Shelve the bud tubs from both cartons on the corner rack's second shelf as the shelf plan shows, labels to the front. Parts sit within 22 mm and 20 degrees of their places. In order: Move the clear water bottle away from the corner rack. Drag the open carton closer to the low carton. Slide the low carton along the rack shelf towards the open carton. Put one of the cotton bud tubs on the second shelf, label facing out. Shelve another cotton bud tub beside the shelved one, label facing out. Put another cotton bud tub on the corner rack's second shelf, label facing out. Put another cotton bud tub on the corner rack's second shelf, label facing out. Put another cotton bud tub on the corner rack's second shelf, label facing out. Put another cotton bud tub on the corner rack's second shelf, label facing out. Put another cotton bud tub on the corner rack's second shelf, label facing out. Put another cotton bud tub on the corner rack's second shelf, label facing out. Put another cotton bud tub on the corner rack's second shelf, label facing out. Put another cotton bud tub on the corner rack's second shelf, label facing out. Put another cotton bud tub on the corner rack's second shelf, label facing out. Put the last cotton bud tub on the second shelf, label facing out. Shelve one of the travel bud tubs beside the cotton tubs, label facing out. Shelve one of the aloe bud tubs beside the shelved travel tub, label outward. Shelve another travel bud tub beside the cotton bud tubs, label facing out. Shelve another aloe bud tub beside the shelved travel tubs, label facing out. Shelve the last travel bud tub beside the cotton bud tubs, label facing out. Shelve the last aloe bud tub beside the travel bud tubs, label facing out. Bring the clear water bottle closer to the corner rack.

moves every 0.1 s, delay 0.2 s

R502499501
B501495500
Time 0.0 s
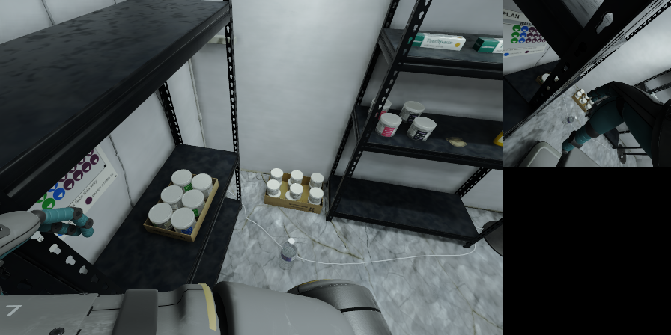C546 R451568272500600500511500599081t513490603i518589604m503590605e520557254 E507546

B505483500
R503499501 B510467500
B514455500
B515449500
B514452500
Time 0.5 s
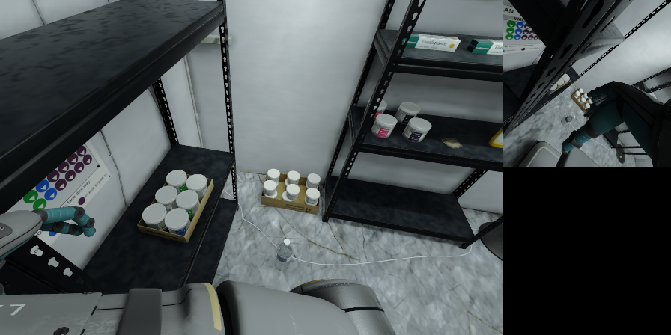C546 R450564276500600500512500599081t513490603i518589604m503590605e517554256 E507546

B511462500
B507478500
B505491498
B510495490
B520489478
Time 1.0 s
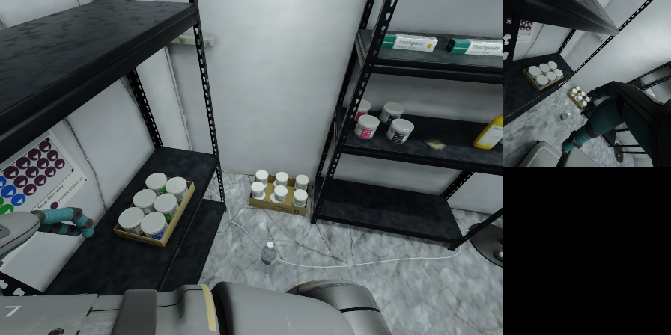C546 R447566274500600500510500599081t513490603i518589604m503590605e515555256 E507546

B531481465
B541474455
B549470447
B554466440
B556464436
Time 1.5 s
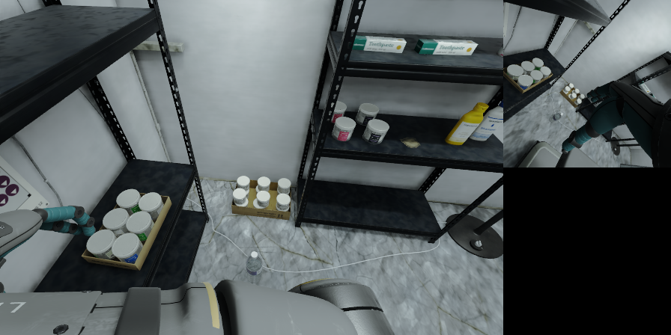C546 R446564281500600500513500599081t513490603i518589604m503590605e514553258 E507546

B557463435
B557464437
B554466440
B548470446
B540475455
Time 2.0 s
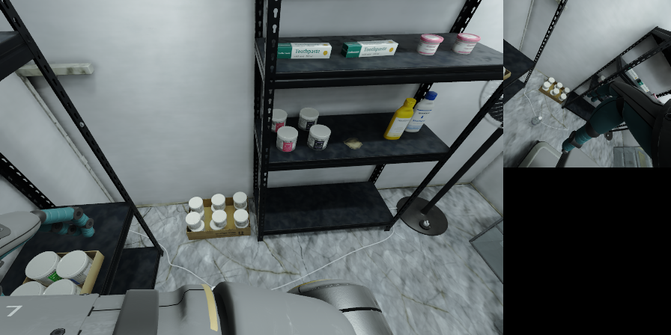C545 R454564277500600500514500599081t513490603i518589604m503590605e520553254 E507546

B531481466
B520487477
B509494489
hold
hold
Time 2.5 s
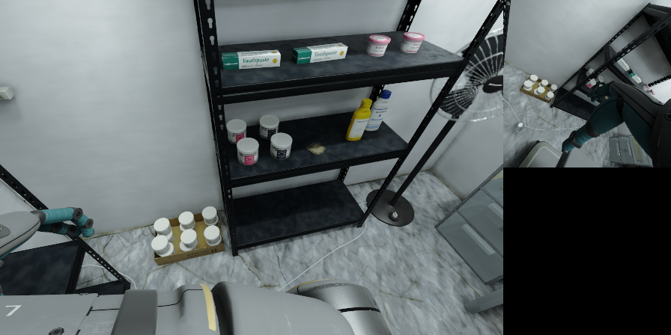C546 R446567273500600500511500599081t513490603i518589604m503590605e514557253 E507546

hold
hold
hold
R501501501
R501504501e500504500
R502508501e500509500
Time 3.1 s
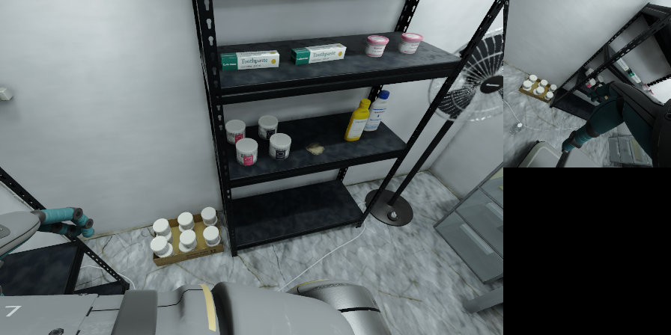C546 R445567272500600500511500599081t513490603i518589604m503590605e514557254 E507546

R502512501e500514500
R502516501e500518500
R502520501e500522500
R502525501e500525500
R501529501e501527500
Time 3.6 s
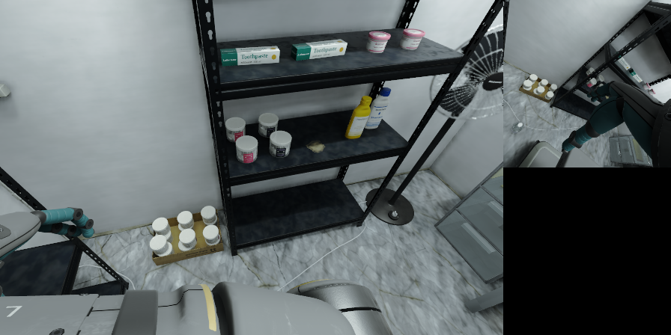C547 R446567273500600500512500599081t513490603i518589604m503590605e515556254 E507546

R501533501e503527500
R501532501e503527500
R502531501e503527500
R502529501e501528500
R501528501e500529500
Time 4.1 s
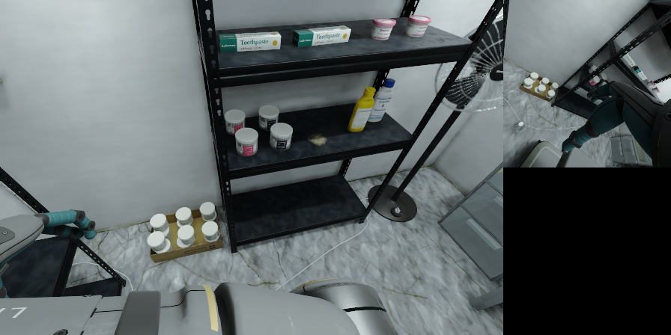C545 R447568274500600500511500599081t513490603i518589604m503590605e517555255 E507546

R501528501e500529500
R501528501e500529500
R502529501e500528500
R502527501e500529500
R502528501e500529500
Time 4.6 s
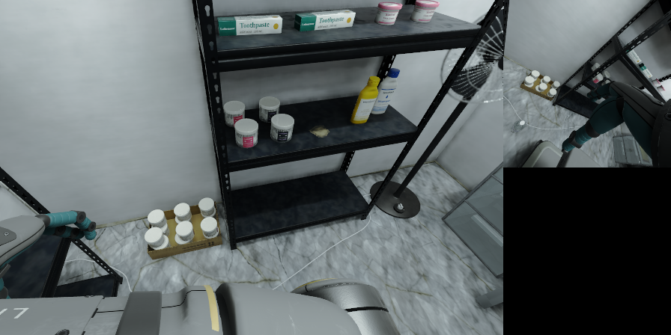C546 R446566273500600500511500599081t513490603i518589604m503590605e516552254 E507546

R501527500e499530500
R501529500e500529500
R501528501e500529500
R501528501e500529500
R501527501e499529500
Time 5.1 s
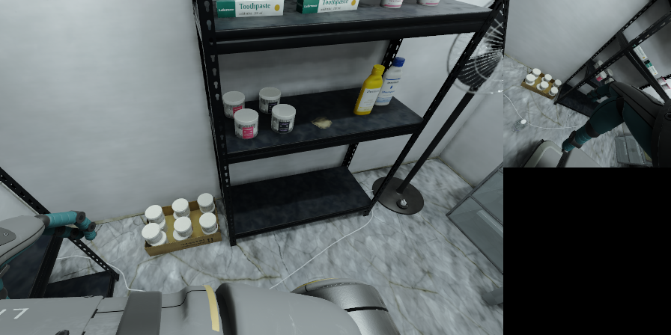C546 R447566274500600500511500599081t513490603i518589604m503590605e517552256 E507546

R501528501e500528500
R502526501e500528500
R502528501e501528500
R502527501e500529500
R501529501e500529500
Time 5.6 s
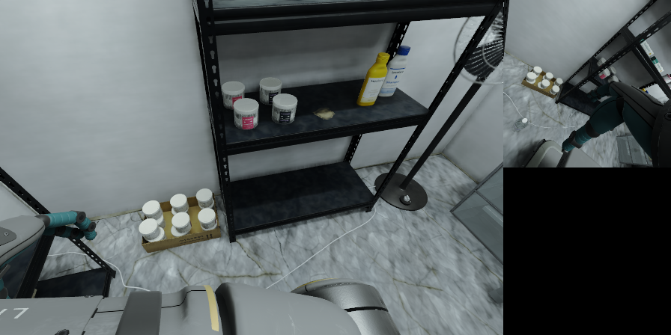C546 R450564273500600500512500599081t513490603i518589604m503590605e520550254 E507546

R501528501e500529500
R501528501e499529500
R501528500e500529500
R501527500e499529500
R501528501e500528500
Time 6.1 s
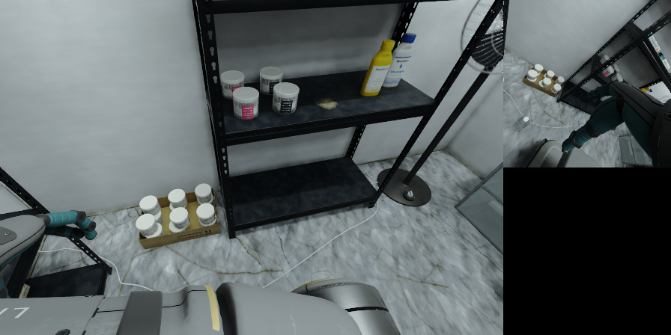C546 R448567276500600500511500599081t513490603i518589604m503590605e518553257 E507546

R501528501e500528500
R501527501e500528500
R501526501e500528500
R501526501e500528500
R501527501e500528500
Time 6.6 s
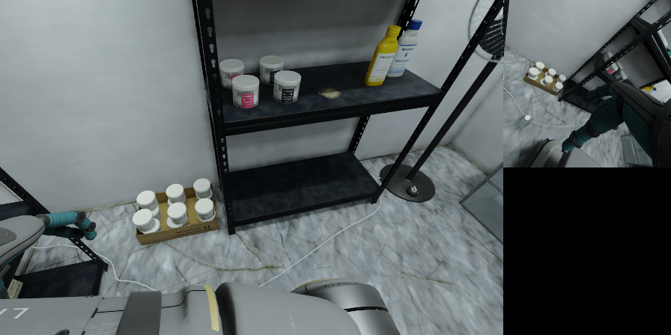C546 R445569272500600500512500599081t513490603i518589604m503590605e516555253 E507546

R501528501e501528500
R501528500e501528500
R502527500e500528500
R502527500e500529500
R501527501e500529500
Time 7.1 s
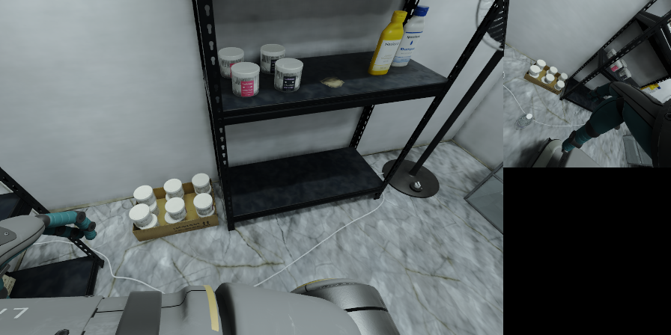C546 R446567273500600500512500599081t513490603i518589604m503590605e516553254 E507546

R501527501e499529500
R501525501e498530500
R501521501e496530500
R501516501e496525500
R501512501e498517500
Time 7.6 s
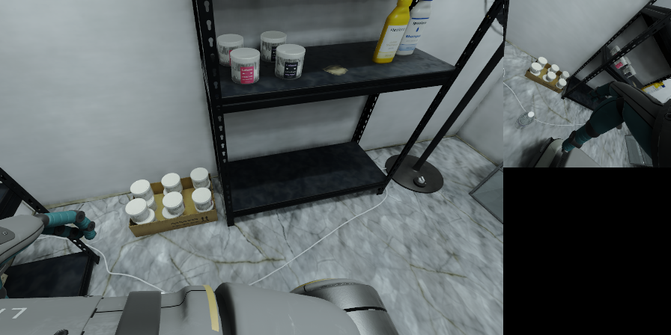C545 R446564270500600500511500599081t513490603i518589604m503590605e516551252 E507546

Re500509500
hold
hold
hold
R490511516498490500500t500502501i500498501m500497500
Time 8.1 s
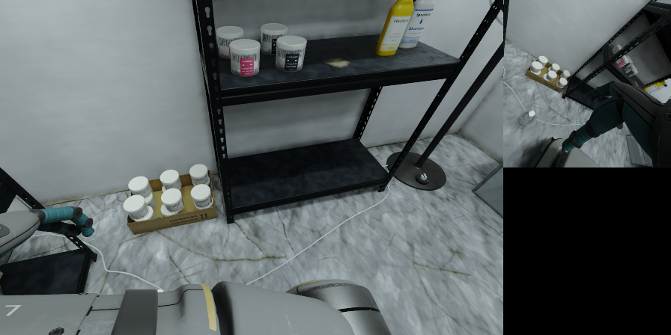C546 R444565272500600500512500599081t513490603i518589604m503590605e513555253 E507546

R479522531496479499500t500508501i500492501m500492500
R468534545494468499500t500511501i500489501m500488500
R462540550493462498500t500506500i500495500m500495500
R459545549494460498500t500505500i500496500m500495500
R459548546495458498500t500505500i500497500m500498500
R461552540497458499500t500516501i500489501m500494500
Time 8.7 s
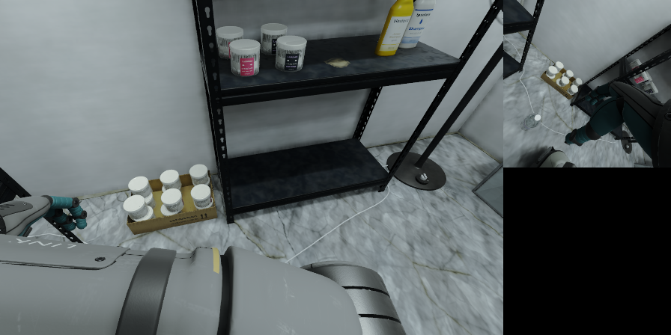C546 R436574283503600495484505599068t513499605i518579605m503580605e514555257 E507546

R463555535498457500500t500503500i500499500m500499500
R467560529499458501500t500497500
R472564524499458501500m500501500
R479567517499459502500
R485568512499460502500
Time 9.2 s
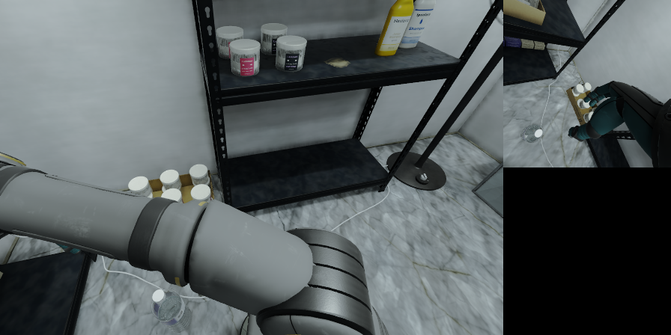C546 R420594298510599494434511574057t513506605i518575606m503577605e511557266 E507546

R492568508500463503500
R498567505500465503500
R504566502499467503500
R509564500499468503500
R514562498499468503500
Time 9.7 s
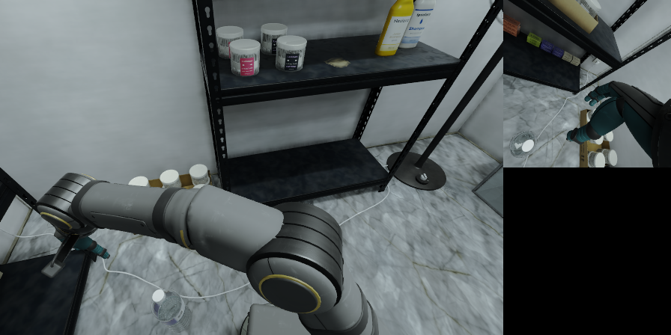C546 R414621303510599498405510531062t513502605i518576606m503577605e510561276 E507546

R518560496499469504500
R523558495499469504500
R528556493498469504500
R532551491498468505500
R533545490498470506500
